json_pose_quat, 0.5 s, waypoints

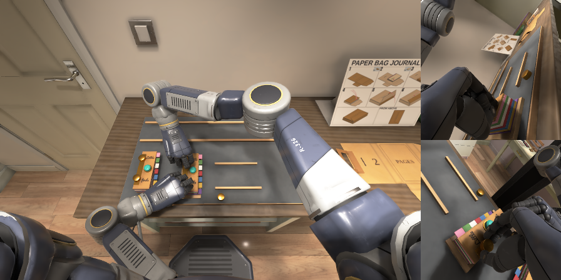R 401 87 958, 0 0 -100, -90 -43 0, 19, tips 15 29 124, 23 63 125, 6 63 125, -10 40 66, -22 40 59. L 302 69 946, 53 -40 -75, -25 77 -59, 0, tips 21 -44 81, 17 -51 125, 6 -44 74, -10 -40 66, -22 -39 59. Base. Head 0 54. Camera 105 1 1478, 59 0 -81, 0 -100 0
{"right": {"position": [0.401, 0.087, 0.958], "rotation": [0.001, 0.844, -0.536, 0.003], "gripper": 0.019, "thumb": [0.015, 0.029, 0.124], "index": [0.023, 0.063, 0.125], "middle": [0.006, 0.063, 0.125], "ring": [-0.010, 0.040, 0.066], "little": [-0.022, 0.040, 0.059]}, "left": {"position": [0.302, 0.069, 0.946], "rotation": [0.229, -0.206, 0.911, -0.273], "gripper": 0.000, "thumb": [0.021, -0.044, 0.081], "index": [0.017, -0.051, 0.125], "middle": [0.006, -0.044, 0.074], "ring": [-0.010, -0.040, 0.066], "little": [-0.022, -0.039, 0.059]}, "base": [0.000, 0.000, 0.000], "head": [-0.001, 0.944]}

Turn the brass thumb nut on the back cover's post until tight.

{"right": {"position": [0.401, 0.086, 0.957], "rotation": [-0.001, 0.669, -0.743, 0.001], "gripper": 0.002, "thumb": [0.015, 0.037, 0.123], "index": [0.023, 0.060, 0.124], "middle": [0.006, 0.059, 0.124], "ring": [-0.010, 0.040, 0.061], "little": [-0.020, 0.040, 0.055]}, "left": {"position": [0.302, 0.069, 0.943], "rotation": [0.228, -0.207, 0.912, -0.271], "thumb": [0.022, -0.044, 0.081], "index": [0.016, -0.053, 0.125], "middle": [0.006, -0.043, 0.074], "ring": [-0.010, -0.040, 0.067], "little": [-0.022, -0.038, 0.060]}}
